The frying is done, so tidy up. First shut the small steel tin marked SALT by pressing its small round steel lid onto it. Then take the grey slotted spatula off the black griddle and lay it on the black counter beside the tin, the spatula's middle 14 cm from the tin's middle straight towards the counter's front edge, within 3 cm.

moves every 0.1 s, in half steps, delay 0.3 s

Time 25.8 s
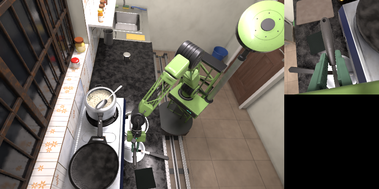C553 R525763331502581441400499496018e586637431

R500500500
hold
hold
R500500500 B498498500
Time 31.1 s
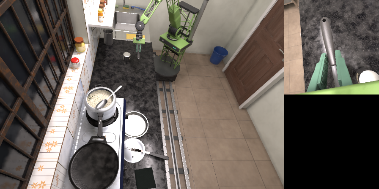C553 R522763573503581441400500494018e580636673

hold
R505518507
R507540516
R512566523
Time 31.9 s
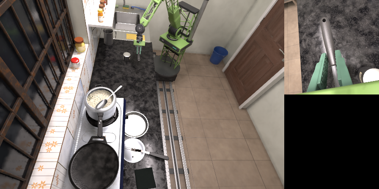C553 R524774576503581441400500494018e578638671

R514604525
R509592518
R506574511
R503552507
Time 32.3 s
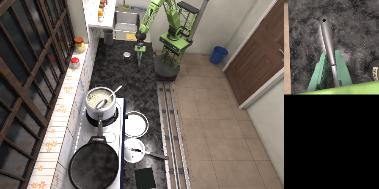C553 R528799583502581441400500496018e567648662

R502536502
R500520500
R500508500500502500519
hold
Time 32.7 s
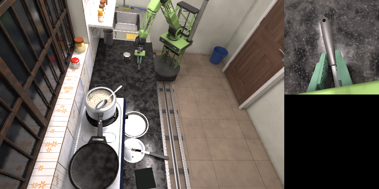C553 R529811585502581441400500496018e562654657

hold
R500498500
hold
hold
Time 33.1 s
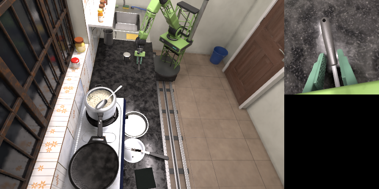C553 R529812585502581441400500496035e561655656

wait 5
R498500498
hold
hold
hold
R500478502
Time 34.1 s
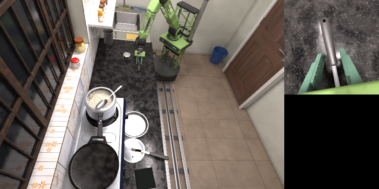C553 R529812585502581441400500496038e561655656

R500454502500500500536
R500428508
R499416514500498500540
R500406524500500500540
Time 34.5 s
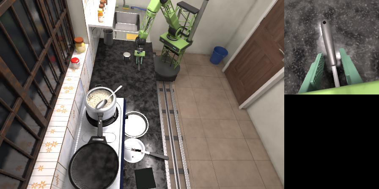C553 R529809585502581441400500496038e562654657

R498410530500500500539
R499428526
R500448520
R500474510
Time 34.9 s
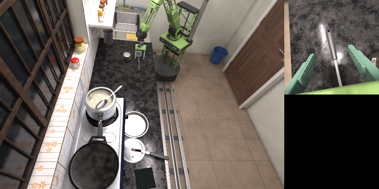C553 R529790589502581441400500496086e570643668

hold
hold
hold
hold
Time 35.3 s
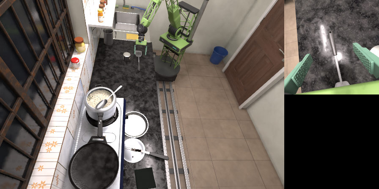C553 R529781593502581441400500496104e577636676

hold
hold
hold
hold
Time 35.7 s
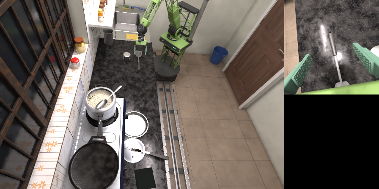C553 R529781592502581441400500496104e576636676

hold
hold
hold
hold
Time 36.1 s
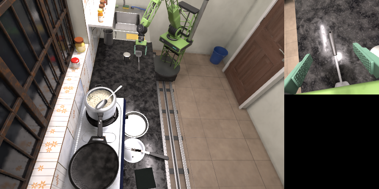C553 R529781592502581441400500496104e576636676

done
